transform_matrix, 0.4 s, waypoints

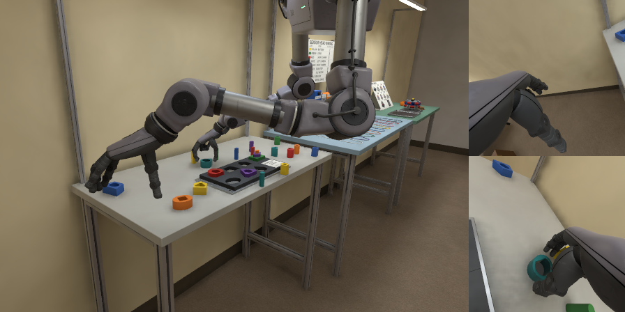R 349 -395 888, 0 0 -100, 99 -15 0, 63, tips 15 8 124, 24 86 125, 5 85 125, -11 40 66, -27 38 59. L 493 357 1074, 12 3 -99, -98 18 -11, 96, tips 15 12 123, 26 -105 124, 5 -106 125, -16 -106 122, -40 -102 103. Base. Camera 329 972 1340, -7 -95 -31, -100 7 2
right matrix: 0.145 0.989 0.000 0.349 0.989 -0.145 0.000 -0.395 0.000 0.000 -1.000 0.888; gripper: 0.063; thumb: 0.015 0.008 0.124; index: 0.024 0.086 0.125; middle: 0.005 0.085 0.125; ring: -0.011 0.040 0.066; little: -0.027 0.038 0.059
left matrix: -0.180 -0.976 0.121 0.493 -0.982 0.185 0.031 0.357 -0.052 -0.113 -0.992 1.074; gripper: 0.096; thumb: 0.015 0.012 0.123; index: 0.026 -0.105 0.124; middle: 0.005 -0.106 0.125; ring: -0.016 -0.106 0.122; little: -0.040 -0.102 0.103
base: 0.000 0.000 0.000

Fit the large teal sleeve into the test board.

right matrix: 0.149 0.989 0.005 0.349 0.989 -0.149 0.002 -0.395 0.003 0.005 -1.000 0.882; middle: 0.005 0.086 0.125; ring: -0.012 0.040 0.065; little: -0.027 0.037 0.059
left matrix: -0.179 -0.976 0.120 0.492 -0.982 0.185 0.033 0.358 -0.055 -0.112 -0.992 1.073
